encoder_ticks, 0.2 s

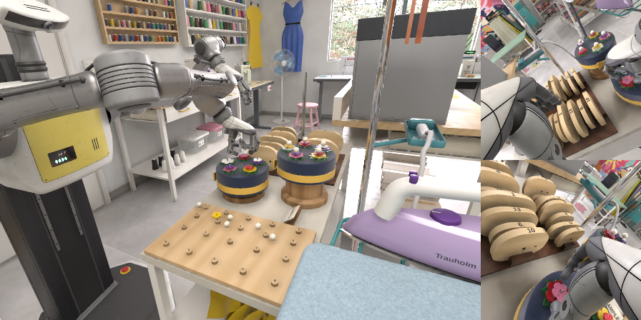R joints 107 1 -83 70 -110 65 -109, 513 320 120, 0 0 -100, 89 47 0, 21, tips 15 24 122, 17 77 124, 6 47 80, -10 43 71. L joints -10 78 50 114 -94 96 -167, 402 502 270, 0 0 -100, -100 0 0, 104, tips 9 10 133, 25 -112 135, 6 -113 135, -11 -113 131. Torso joints 580. Base. Camera 831 -468 452, -36 85 -38, 93 37 -5
3264,2063,1108,2845,794,2785,810,21,15,24,122,17,77,124,6,47,80,-10,43,71,1938,2939,2617,3341,974,3136,143,104,9,10,133,25,-112,135,6,-113,135,-11,-113,131,580,0,0,2048

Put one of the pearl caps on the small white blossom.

3272,2069,1115,2848,802,2791,805,21,15,25,123,17,77,123,6,47,80,-10,44,71,1938,2939,2617,3341,974,3136,143,104,9,10,133,25,-112,135,6,-113,135,-11,-113,131,581,0,0,2048
